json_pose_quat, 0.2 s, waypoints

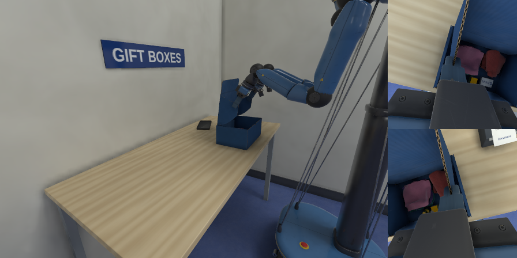R 538 -140 264, 50 -6 -86, -14 -99 -1, 2. L 541 122 263, 50 4 -86, 10 -99 1, 2. Base. Camera 156 1139 471, 53 -79 -31, -83 -55 -4
{"right": {"position": [0.538, -0.140, 0.264], "rotation": [0.012, 0.963, -0.067, 0.260], "gripper": 0.002}, "left": {"position": [0.541, 0.122, 0.263], "rotation": [0.008, -0.964, -0.050, -0.260], "gripper": 0.002}, "base": [0.000, 0.000, 0.000]}

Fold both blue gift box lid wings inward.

{"right": {"position": [0.527, -0.140, 0.255], "rotation": [0.011, 0.954, -0.067, 0.293], "gripper": 0.005}, "left": {"position": [0.531, 0.121, 0.256], "rotation": [0.006, -0.956, -0.050, -0.289], "gripper": 0.004}}
